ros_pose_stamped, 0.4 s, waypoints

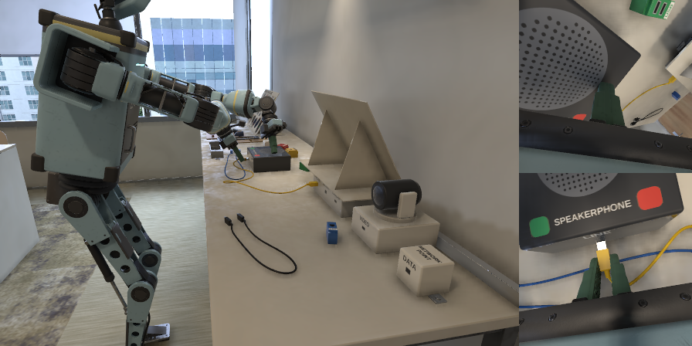R 479 140 41, 49 0 -87, -1 -100 0, 15. L 613 81 82, 1 -56 -83, 34 -78 52, 0. Base. Camera 304 -1206 417, 18 93 -31, 98 -19 -1
right_pose: {position: {x: 0.4792, y: 0.1402, z: 0.0414}, orientation: {x: -0.968, y: 0.007, z: -0.251, w: 0.001}}
right_gripper: {position: 0.0149}
left_pose: {position: {x: 0.6126, y: 0.0809, z: 0.0823}, orientation: {x: 0.942, y: 0.168, z: -0.047, w: 0.287}}
left_gripper: {position: 0.0000}
base: {forward: 0.0000, left: 0.0000, turn_left: 0.000}

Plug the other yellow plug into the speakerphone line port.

right_pose: {position: {x: 0.4916, y: 0.1404, z: 0.0413}, orientation: {x: -0.968, y: 0.007, z: -0.251, w: 0.001}}
right_gripper: {position: 0.0000}
left_pose: {position: {x: 0.6126, y: 0.0808, z: 0.0743}, orientation: {x: 0.943, y: 0.169, z: -0.049, w: 0.283}}
base: {forward: 0.0001, left: 0.0000, turn_left: 0.000}
